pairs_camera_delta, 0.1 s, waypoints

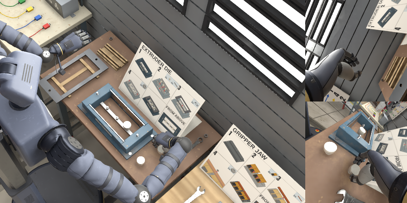R 39 223 1941, -5 50 87, -67 -66 34, 40, tips 15 19 124, 24 73 125, 7 75 125, -10 40 66, -22 39 59. L -323 -294 2014, 43 -29 85, -78 36 51, 20, tips 15 -29 124, 21 -64 125, 4 -64 125, -12 -65 121, -28 -66 109. Base. Camera 2677, 6 -49 -87

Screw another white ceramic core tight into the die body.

R: position x=+0 y=+0 z=+0 grip=-4 thumb thumb_x=+0 thumb_y=+2 thumb_z=+0 index index_x=+0 index_y=-3 index_z=+0 middle middle_x=+0 middle_y=-2 middle_z=+0 ring ring_x=+0 ring_y=+0 ring_z=+0 little little_x=+0 little_y=+0 little_z=+0 | L: position x=+0 y=+0 z=+0 grip=-1 thumb thumb_x=+0 thumb_y=+0 thumb_z=+0 ring ring_x=+0 ring_y=+0 ring_z=+0 little little_x=+0 little_y=+0 little_z=+0 | base forward=+0 left=+0 turn_left=+0.0
